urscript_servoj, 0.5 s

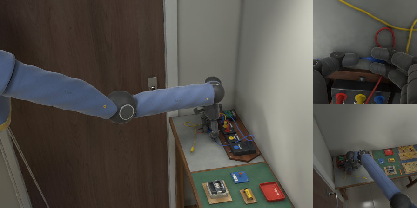R joints 52 -4 -13 33 -55 -80 -16, 993 -39 5, 0 0 -100, 15 99 0, 19, tips 0 -22 159, 15 20 160, -15 20 160. Torso joints 925. Base. Camera 309 -1303 1092, 27 80 -54, 94 -34 -4
servoj([0.9128, -0.0613, -0.2338, 0.5706, -0.9636, -1.3957, -0.2706])
rq_move(222)
set_thumb([0.000, -0.022, 0.159])
set_index([0.015, 0.020, 0.160])
set_middle([-0.015, 0.020, 0.160])
set_torso([0.925])
set_base([0.000, 0.000, 0.0000])

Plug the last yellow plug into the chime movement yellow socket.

servoj([0.8478, -0.0405, -0.1616, 0.6820, -1.0789, -1.4682, -0.2061])
rq_move(221)
set_index([0.015, 0.020, 0.159])
set_middle([-0.015, 0.021, 0.160])
set_base([0.000, 0.000, 0.0001])
